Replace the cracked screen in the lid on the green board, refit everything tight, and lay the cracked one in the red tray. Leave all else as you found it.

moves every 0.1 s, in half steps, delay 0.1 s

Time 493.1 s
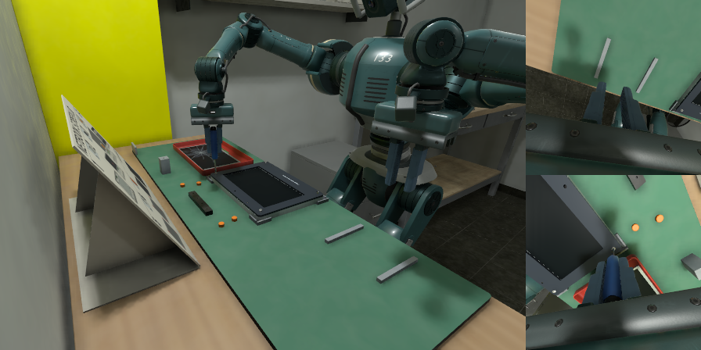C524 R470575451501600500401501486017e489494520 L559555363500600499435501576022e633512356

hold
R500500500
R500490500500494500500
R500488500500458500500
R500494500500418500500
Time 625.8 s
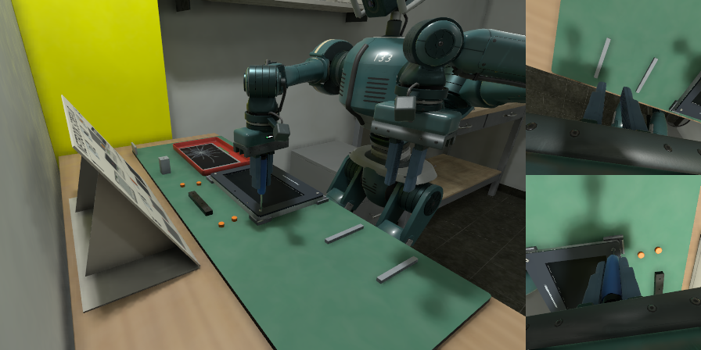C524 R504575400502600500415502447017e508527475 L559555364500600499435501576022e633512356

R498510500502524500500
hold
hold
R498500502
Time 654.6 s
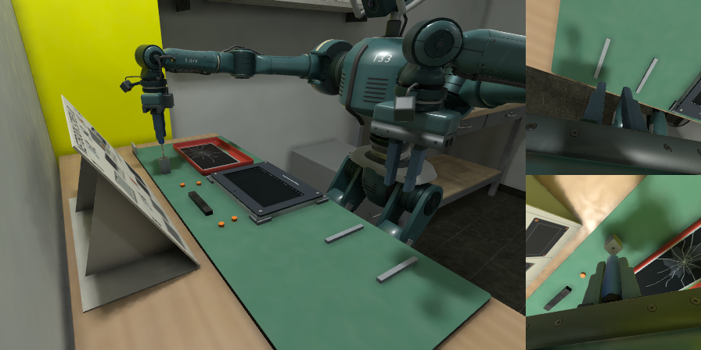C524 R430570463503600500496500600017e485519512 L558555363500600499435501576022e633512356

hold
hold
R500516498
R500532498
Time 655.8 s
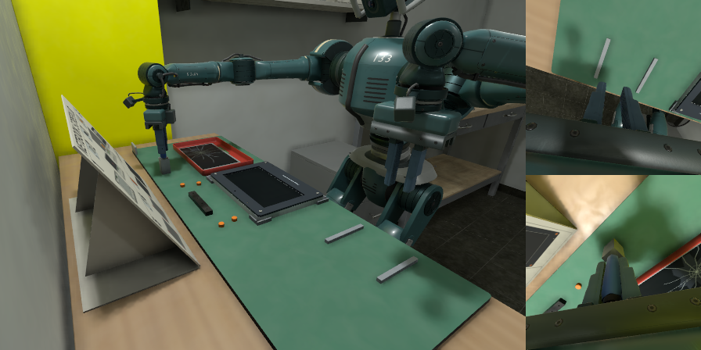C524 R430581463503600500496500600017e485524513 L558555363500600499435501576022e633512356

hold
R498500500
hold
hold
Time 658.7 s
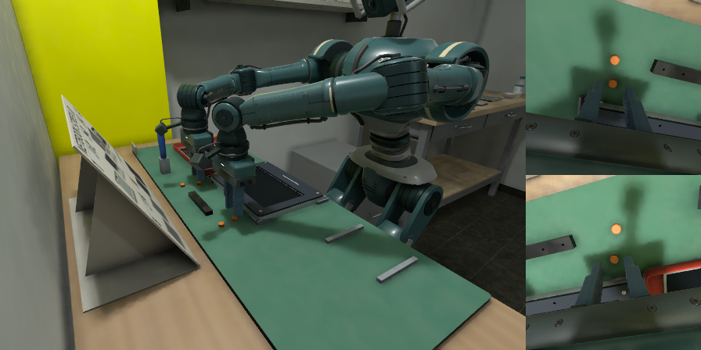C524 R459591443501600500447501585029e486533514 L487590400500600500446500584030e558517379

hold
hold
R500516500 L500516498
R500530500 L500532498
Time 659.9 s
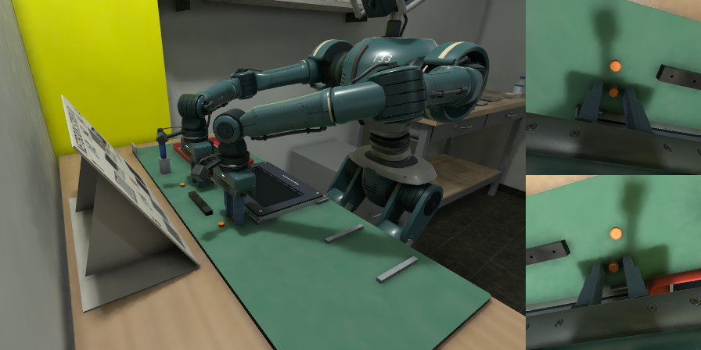C524 R459597443502600500447501585023e486535513 L487595399500600500447500585025e557520379

hold
hold
hold
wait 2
R500488500 L500488500
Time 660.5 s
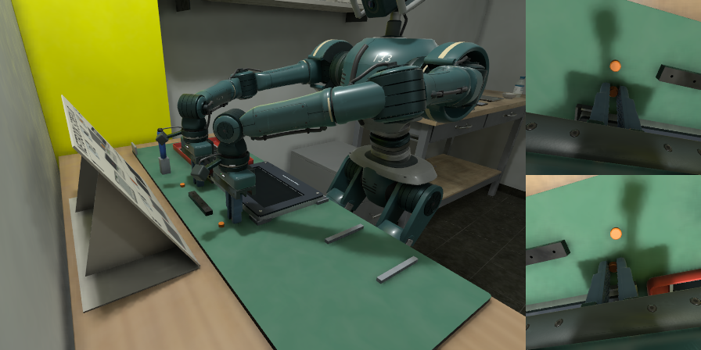C524 R459597443502600500447501585012e486535513 L487595399500600500447500585012e557520379

R502474500 L502476500
R508464506 L514466502
R516460511 L528464503
R531470523 L546472506
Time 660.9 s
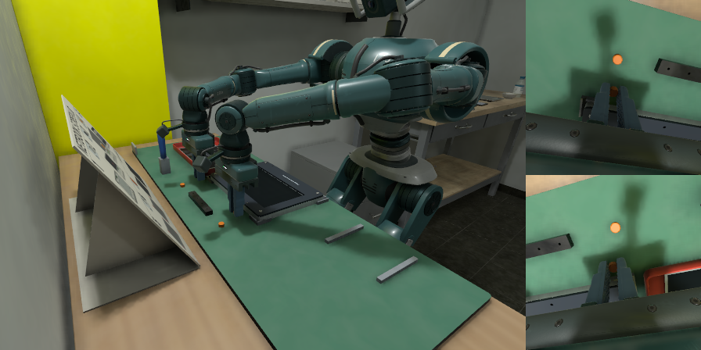C524 R461591444501600500447501585012e486533514 L489590399499600500447500585012e559517378

R545484533 L558482506
R543496533 L554490506
R533500523 L542496505e525484481
R516502511 L522500503
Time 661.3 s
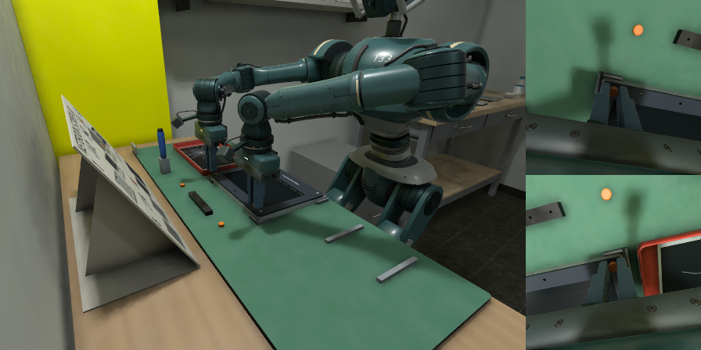C524 R469588450501600499447501585012e484532523 L500586401499600500447500585012e567513371

hold
L500502500
R500500500
hold
hold
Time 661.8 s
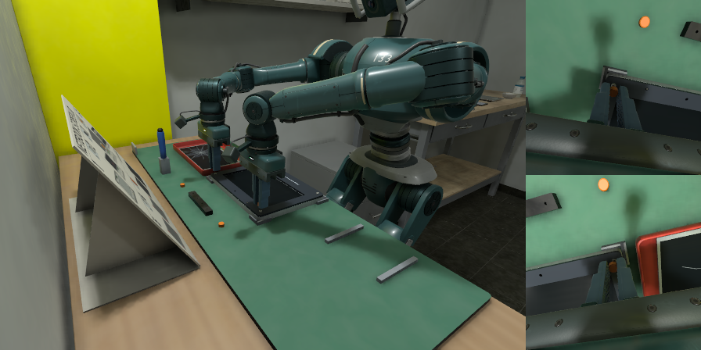C524 R470588451502600500447501585012e484532525 L502586401500600500447500585012e568512370

R500512500 L500512500
R500522502 L500522500
R500522502 L500522502
R500514500 L500514502
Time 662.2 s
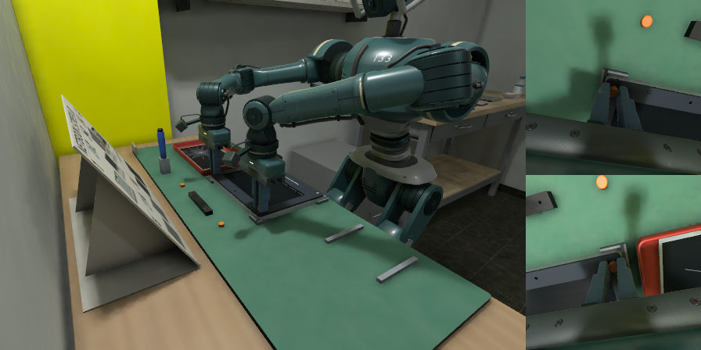C524 R470591451502600500447501585012e484533525 L502589401500600500447500585012e568513370

hold
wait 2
R500506500 L500506498
R500510500 L500510498
R500514500 L500514498
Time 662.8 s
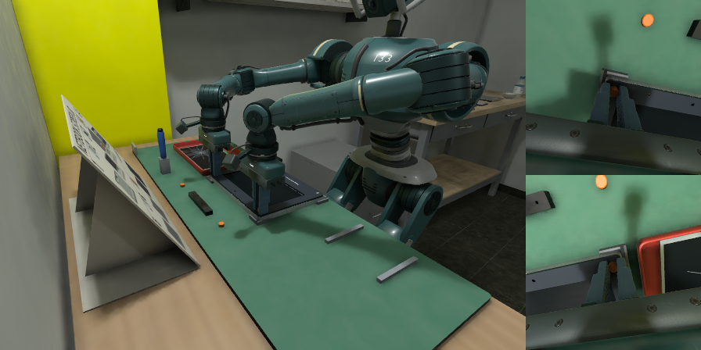C524 R470592451501600500447501585012e484534525 L502590401500600500447500585012e568514370

R500518500 L500518498
hold
hold
R500508498 L500508500
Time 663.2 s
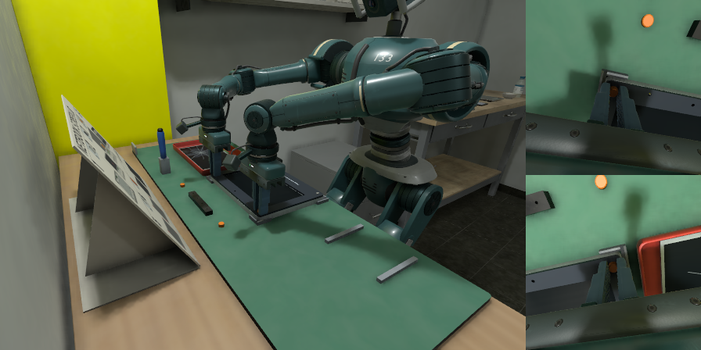C524 R470592451501600499447501585012e484534525 L501591401499600500447500585012e568514370

R500502498502500498518 L500500500500500498518
R500500498 L500498500
R500498500 L500498500
hold
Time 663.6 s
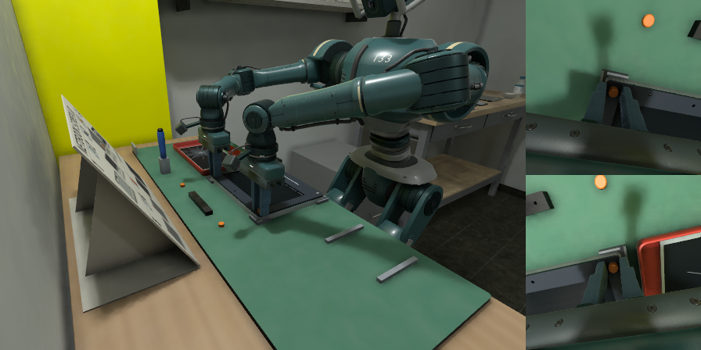C524 R470592451502600500447501585023e484534525 L501591401500600500447500585025e568514370

hold
hold
R500492500 L500492500
R498484498 L498484498
R488474492 L488474494
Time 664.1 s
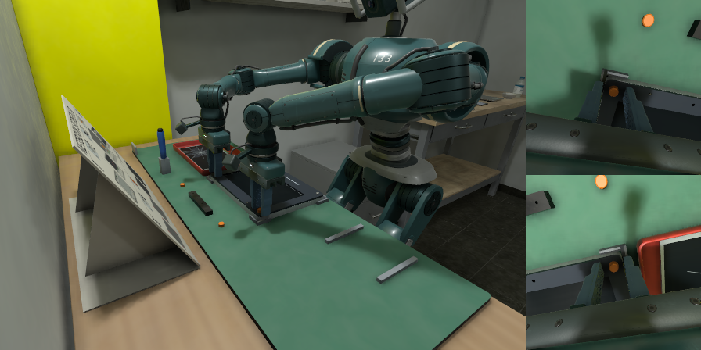C524 R470591451502600500447501585030e484533525 L502589401500600500447500585030e568513370

R471472485 L472472489
R447480474 L447480482
R429494466 L429494474
R427506464 L425508474
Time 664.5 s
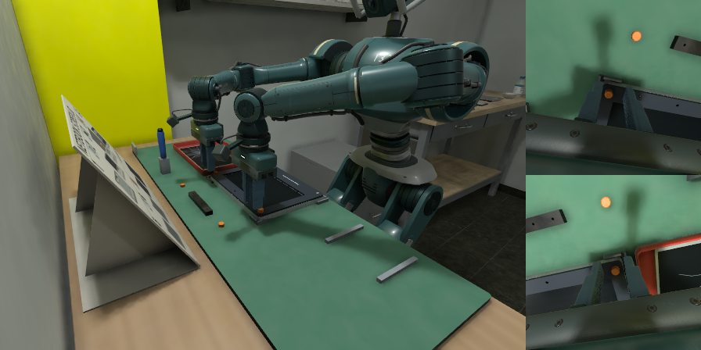C524 R464586448502600500447501585030e484531520 L495585399500600500447500585030e565513373

R437516468 L437516478
R455522477 L455520485
R472522487 L472522491
R486516494 L486516494
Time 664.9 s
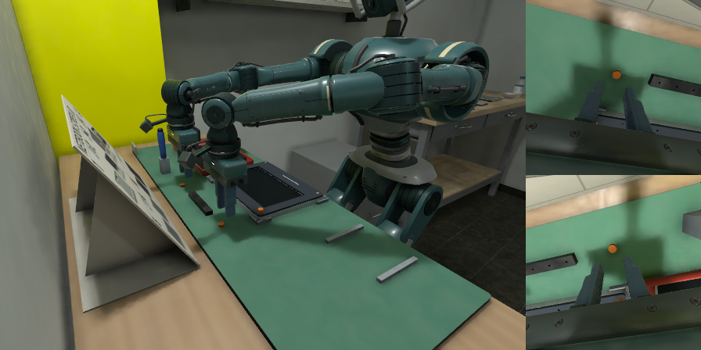C524 R451589441503600500447501585030e488530506 L482587394500600500447500585030e555518382

hold
hold
hold
hold
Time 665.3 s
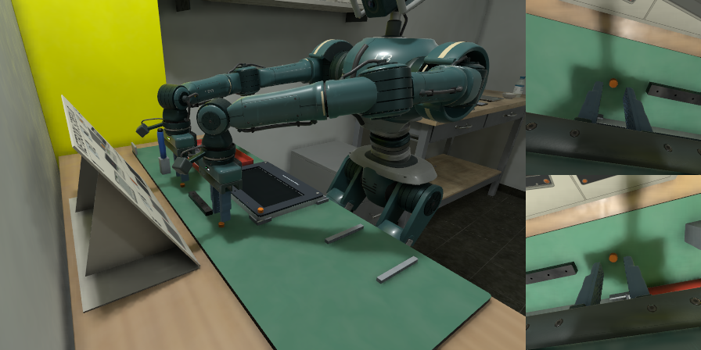C524 R449591440502600500447501585030e489531503 L480589393500600500447500585030e554519383

R498516498 L500518500
R498530498 L500532498
R498530498 L500532498
R498520500 L500520500
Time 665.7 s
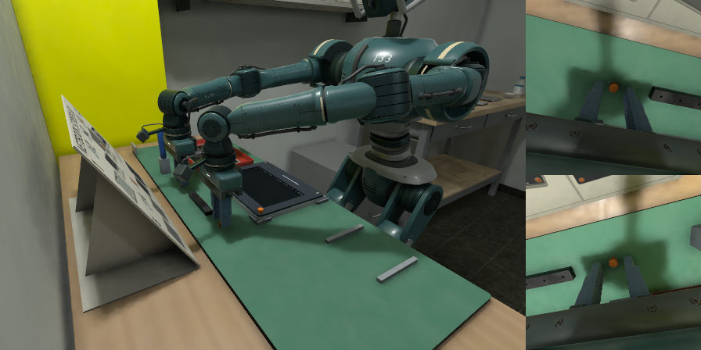C524 R449596440502600500447501585030e490533502 L480594393500600500447500585030e553522384

R500510500
hold
hold
R500500500500500500470 L500500500500498500470
hold
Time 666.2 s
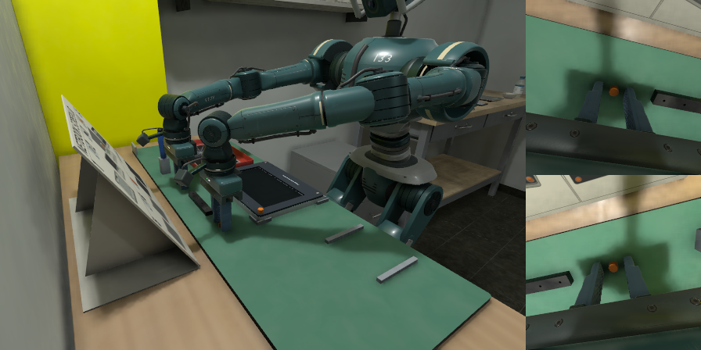C524 R449597440502600500447501585030e490533502 L480595393500600500447500585030e553523384

L500500500500500500500
hold
hold
hold
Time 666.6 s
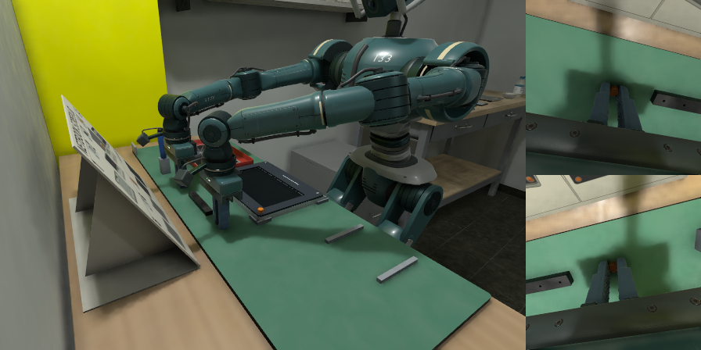C524 R449597440502600500447501585012e490533502 L480595393500600500447500585012e553523384

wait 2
R500488500 L500490500
R502476500 L502476502
R512466506 L514466508
R525466515 L533462517
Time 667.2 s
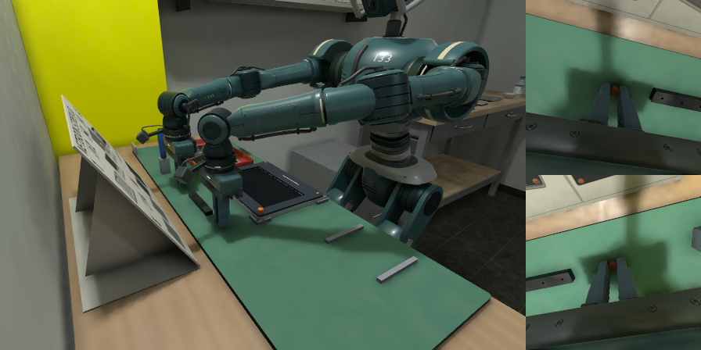C524 R449595440502600500447501585012e489532502 L480593393500600500447500585012e554521383

R547472528 L559470530e539460459
R567480540 L581480543
R580490547 L596492549
R586498549 L598498551
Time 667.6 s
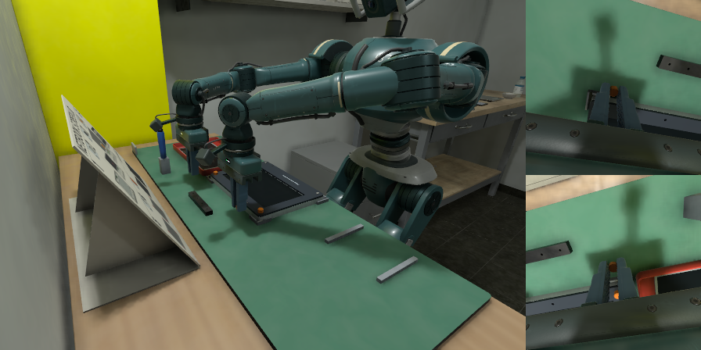C524 R458588446501600500447500585012e485531516 L492587400499600499447500585012e562514375

R586502549 L598500553
R586500551 L600500553
R588500551 L600500553e535482479
R588502549 L598502551e530482485
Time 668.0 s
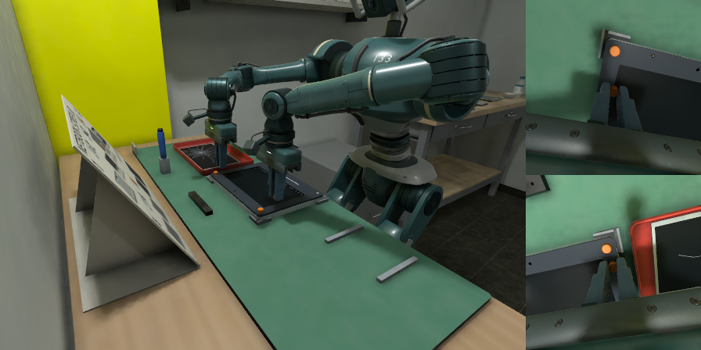C524 R478587458501600500447501585012e484532535 L516586412499600500447500585012e574509366

R586502549 L590500547
R582502549 L579500541
R573502544 L559500532
R565502538 L541502523
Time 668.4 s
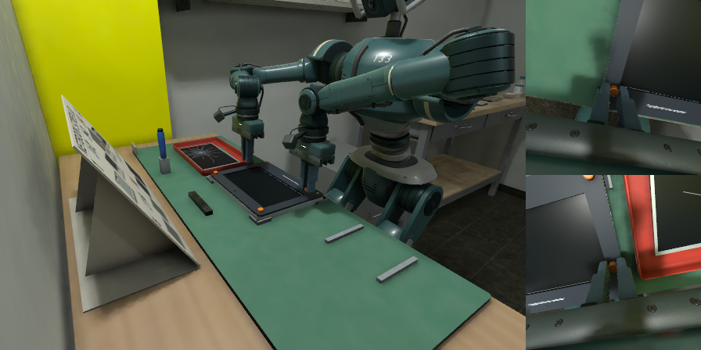C524 R494587467501600500447501585012e484533542 L533586421499600500447500585012e578507364

R549502528 L522500511
R535502519 L508500504
R518500509
hold
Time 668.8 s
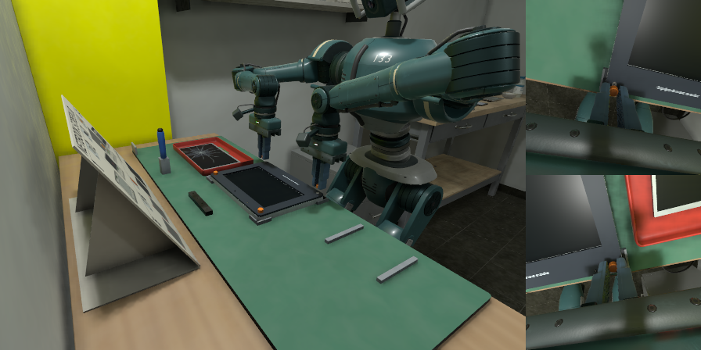C524 R506587474501600500447501585012e485534547 L539586424500600500447500585012e579507364

hold
hold
R498512500 L500512500
R498522500 L500524500
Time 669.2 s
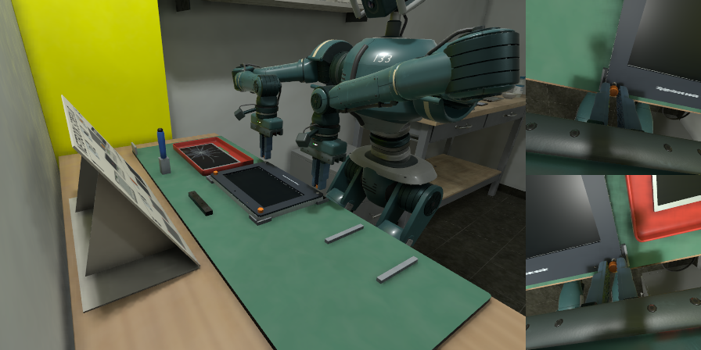C524 R506587474502600500447501585012e485534547 L539586424500600500447500585012e579507364

R500522500 L498522500
R500516500 L498514500
L500508500
hold
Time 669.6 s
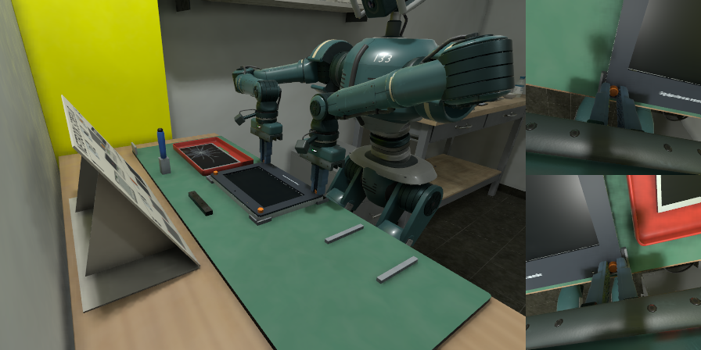C524 R506590474501600500447501585012e486536547 L539590424500600500447500585012e577509364

hold
R498510500 L500506500
R498514500 L500510500
R498518500 L500514500
R498522500 L500518500
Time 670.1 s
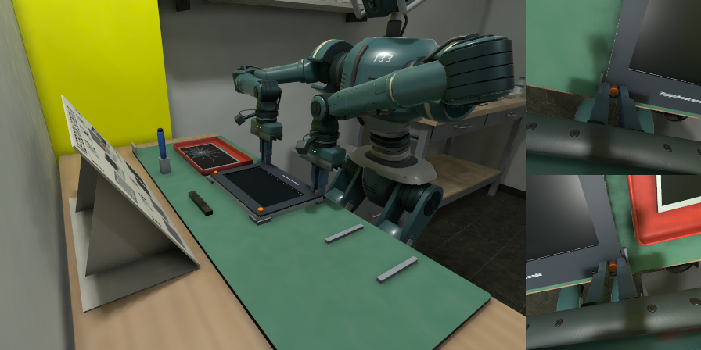C524 R506590474501600500447501585012e486536547 L539590424499600500447500585012e577509364

hold
hold
R500516500 L500508500
R500510500 L500502500500500498518
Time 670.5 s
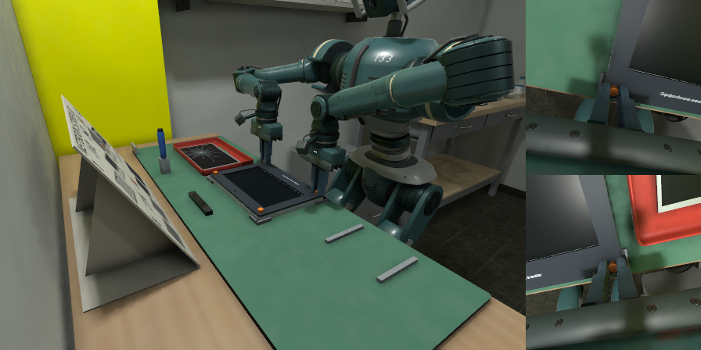C524 R506591474501600500447501585012e486536547 L539591425499600500447500585012e577510364

R500506500 L500500500
R500502500500500500518
L500498500
hold
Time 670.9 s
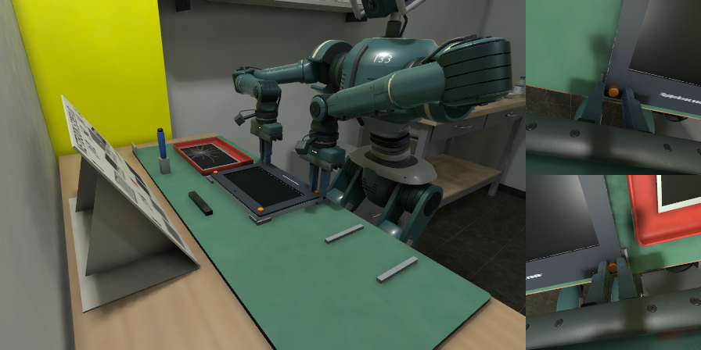C524 R506591474501600500447501585017e486536547 L539591425500600500447500584030e577510364

R500500500
hold
hold
R500486500
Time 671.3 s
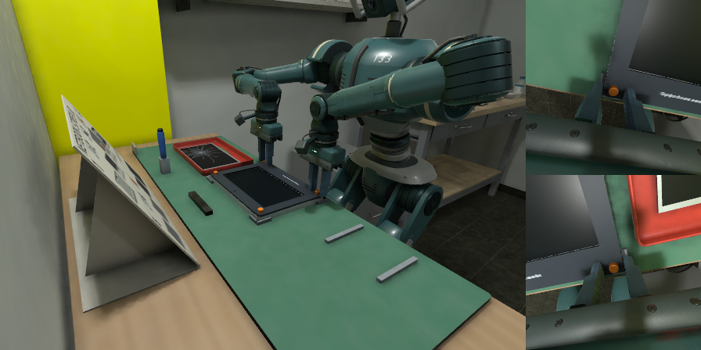C524 R506591474501600500447501585030e486536547 L539590425500600500447500585030e577510364

R500476500
R500482500
R500494500
hold
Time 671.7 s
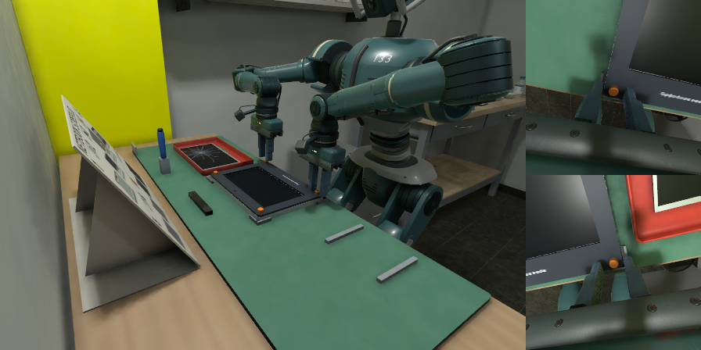C524 R506587474501600500447501585030e485535547 L539590424500600500447500585030e577509364

R500500500500500500470
hold
hold
hold
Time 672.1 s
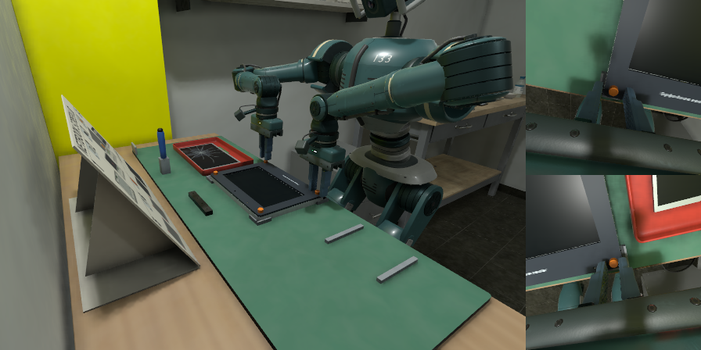C524 R506587474501600500447501585012e485535547 L539590424500600500447500585030e577509364

hold
hold
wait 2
R502506500
R502512502
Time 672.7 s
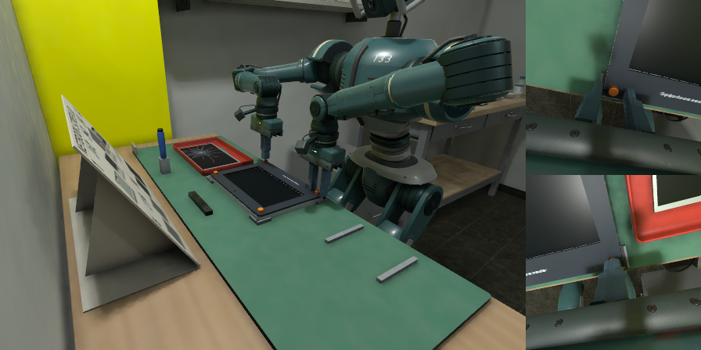C524 R506587474501600500447501585000e485535547 L539590424500600500447500585030e577510364

R500514502
R500512500
R500514500
R500518500
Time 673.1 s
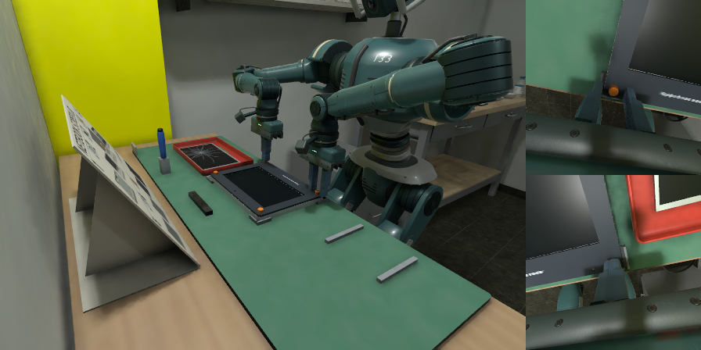C524 R506589474501600500447501585000e486536547 L539590425500600500447500585030e577509364

R500518500
hold
hold
R500506500
R500496500
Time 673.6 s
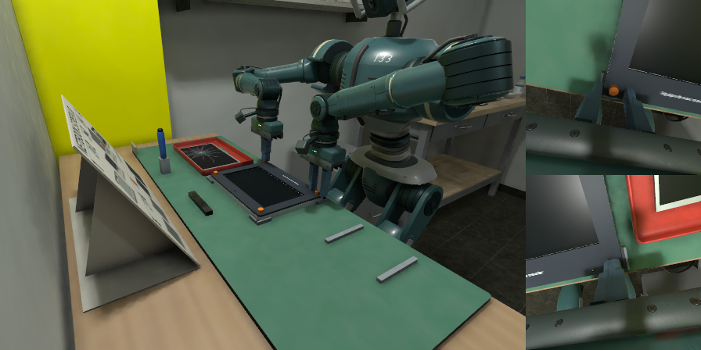C524 R506589474501600500447501585000e486536547 L539590425500600500447500585030e577510364

R500494500
hold
hold
hold
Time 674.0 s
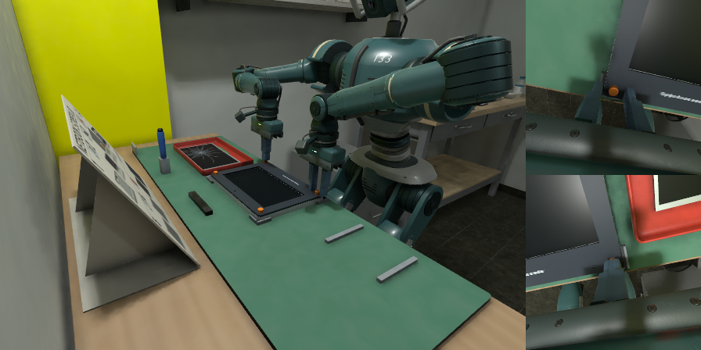C524 R506589474501600500447501585000e486535547 L539590425500600500447500585030e577510364

R500486498 L500488500e502488500
R500472500 L502472500e506476502
R502462508 L508462500
R507458518500500500540 L516454497500500500536
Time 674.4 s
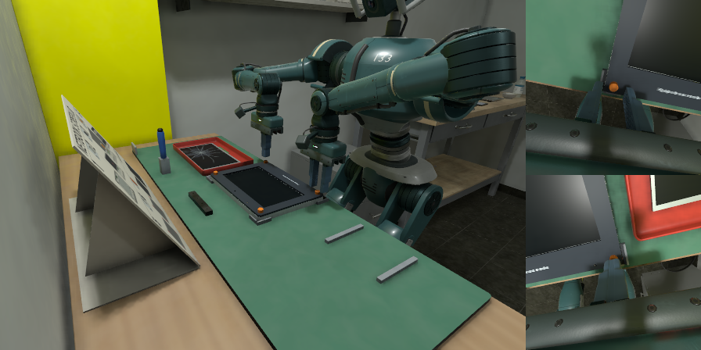C524 R506585475501600500447501585000e485534547 L539586424500600500447500585030e578507364

R511448530500500500540 L532442495
R515444542500500500540 L546436494
R516446546500500500540 L550440494
R515454544502500500540 L546448496
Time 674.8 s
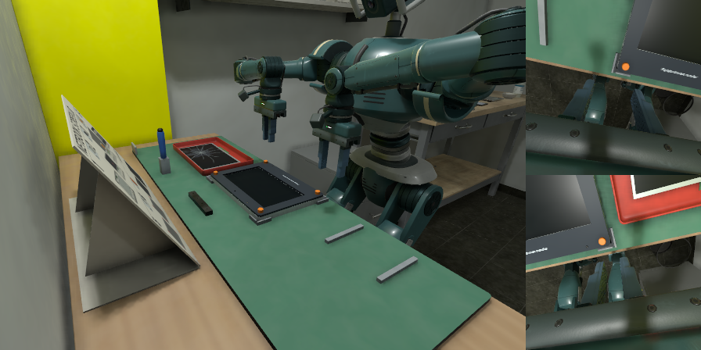C524 R509572483501600499447501585029e487527555 L548572423499600500446500584061e589500361

R511466534502500498537 L536460497
R509476524 L526472497
R504486514 L514486498
hold
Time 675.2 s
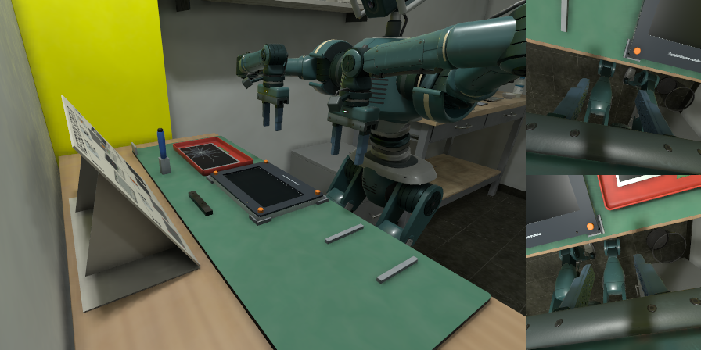C524 R511566488502600500447501585060e488525559 L554566423500600500446500584066e594498360

hold
hold
hold
hold
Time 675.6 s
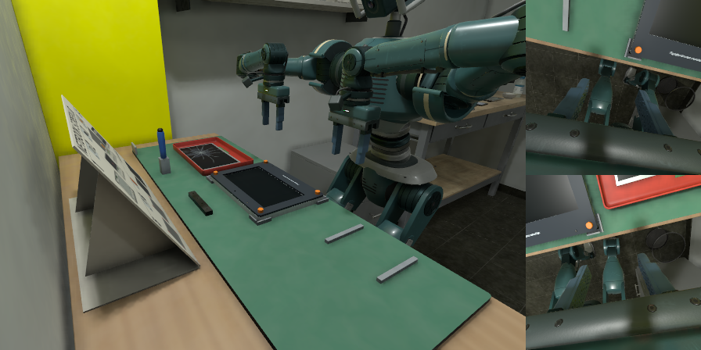C524 R511566489502600500447501585066e488525559 L554565423500600500446500584066e595498360

hold
hold
hold
hold
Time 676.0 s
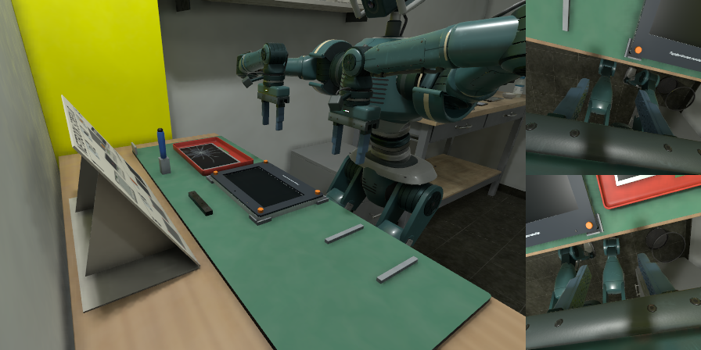C524 R511566489502600500447501585066e488525559 L554566423500600500446500584066e595498360

hold
hold
hold
hold
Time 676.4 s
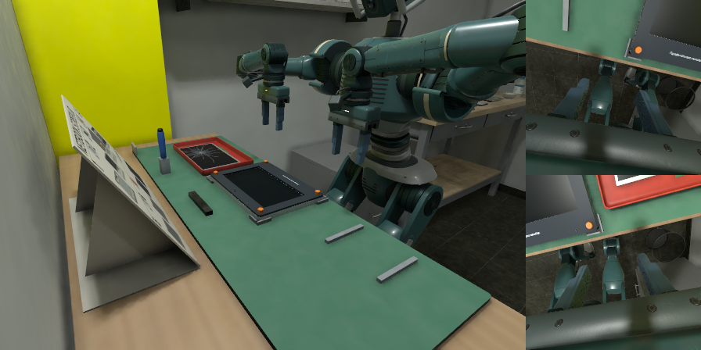C524 R511566489502600500447501585066e488525559 L554566423500600500446500584066e595498360

done
